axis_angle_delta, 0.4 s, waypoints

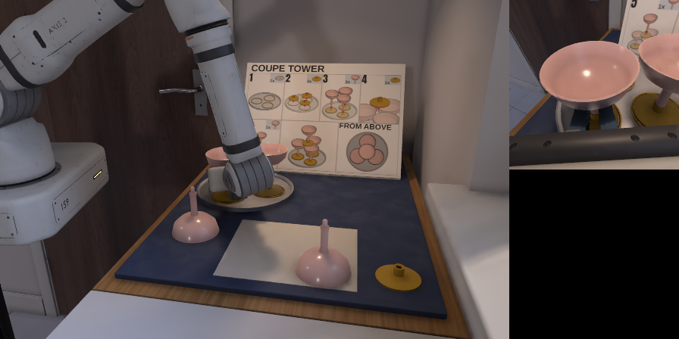R 462 130 61, -29 87 -40, 95 32 0, 11. Camera 582 -761 422, -6 93 -35, 100 6 -2

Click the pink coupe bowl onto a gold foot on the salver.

position: 0.0 0.1 -0.1; rotation: -0.64 0.77 -0.03 0.3; gripper: 3.0
